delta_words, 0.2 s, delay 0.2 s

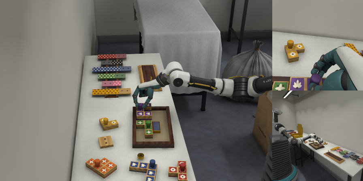R 13 953 1447, -28 91 -32, -92 -15 37, 15, tips 15 31 124, 23 61 125, 7 61 125, -11 42 56, -22 42 51. Base. Camera 1034, 0 52 86, 100 1 0

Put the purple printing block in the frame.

R down 11 close 14t501512497i499495499m500494498r500500500l500500500 B500500500
